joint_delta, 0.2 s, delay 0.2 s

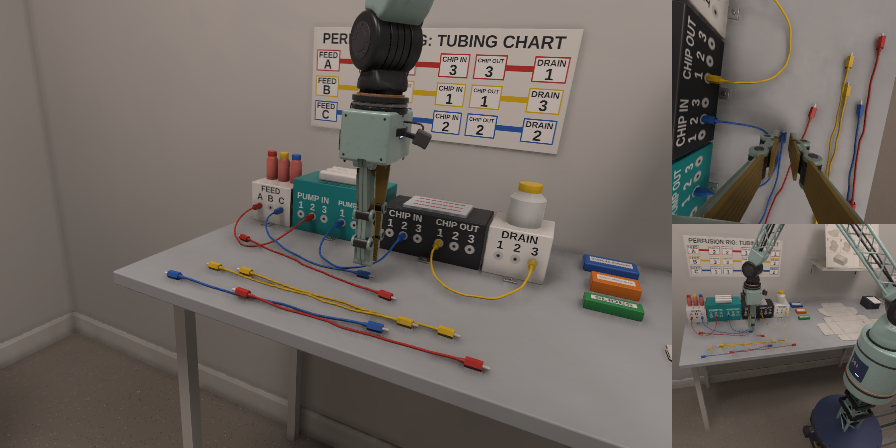R joints 35 44 111 1 24 143, 623 -414 56, 0 0 -100, -2 100 0, 19. Torso joints 164. Base. Camera 358 259 343, 42 -85 -32, -89 -46 6

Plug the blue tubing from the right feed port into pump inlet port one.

R495519486497497513507 B500500500
